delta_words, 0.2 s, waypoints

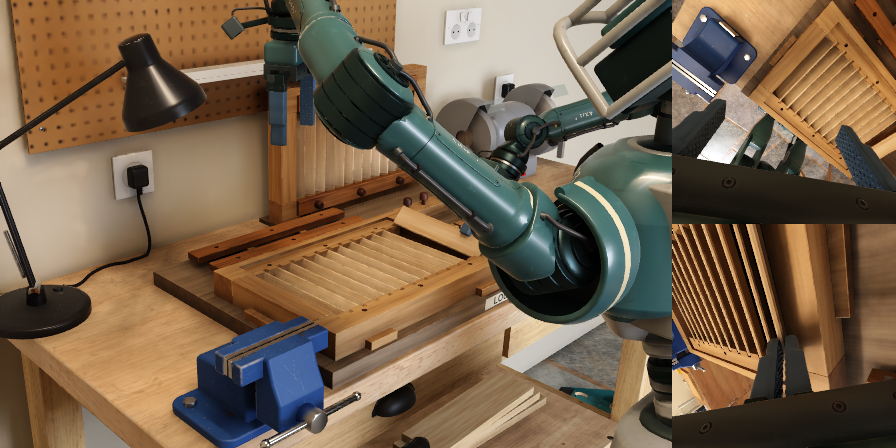R 250 524 1352, -49 77 -40, 56 63 54, 5. L -54 274 1099, 0 100 0, 28 0 96, 110. Base. Camera 621, 1 36 93, 100 -2 0

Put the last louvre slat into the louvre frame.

R left 1 down 3 near 1 tipnear 1 ccw 1 tipright 1 close 5 L right 0 B500500500
